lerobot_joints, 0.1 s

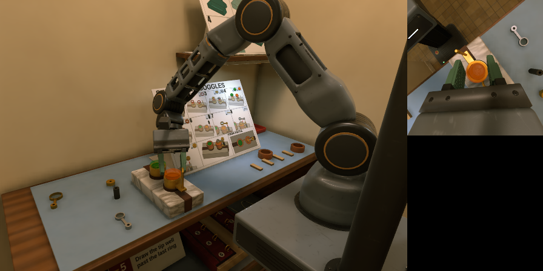R joints -21 35 103 31 73 32, 382 224 959, -57 30 -77, 48 88 0, 45. Torso joints 528. Base. Camera -129 553 1291, 71 -60 -36, -64 -77 3
{"j1.pos": -21.3, "j2.pos": 34.6, "j3.pos": 103.3, "j4.pos": 30.7, "j5.pos": 73.1, "j6.pos": 32.5, "grip.pos": 48, "t1.pos": 528.0, "forward.pos": 0.0, "left.pos": 0.0, "turn_left.pos": 0.0}

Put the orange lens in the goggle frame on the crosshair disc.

{"j1.pos": -21.3, "j2.pos": 35.3, "j3.pos": 103.3, "j4.pos": 30.8, "j5.pos": 72.5, "j6.pos": 32.1, "grip.pos": 42, "t1.pos": 528.0, "forward.pos": 0.1, "left.pos": 0.0, "turn_left.pos": 0.0}
